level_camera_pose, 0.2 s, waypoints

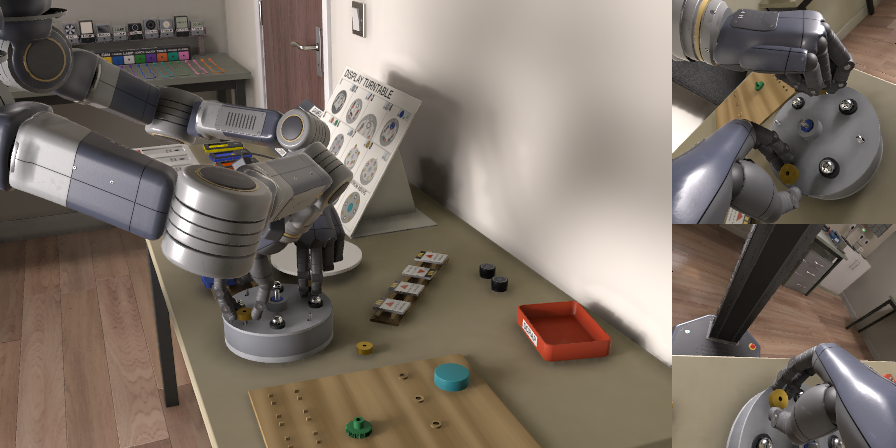R -141 526 1018, 0 100 0, -96 0 29, 15, tips 15 31 124, 24 62 125, 6 61 124, -10 43 56, -22 42 51. L -55 532 1119, 0 100 1, -17 -1 99, 26, tips 15 -26 124, 24 -68 126, 6 -67 125, -10 -42 58, -22 -41 53. Base. Camera 596, -1 36 93, 100 2 0
R465632504500600500404500529015t500500500i500500500m500500500r500500500l500500500 L486633530500600501483499599026t500500500i500500500m500500500r500500500l500500500 B500500500

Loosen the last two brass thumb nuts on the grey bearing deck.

R465632505500600500405500530000t502517494i499491497m499494498 L486633529500600501524499597027i499499500m500499500r500501505l500501502
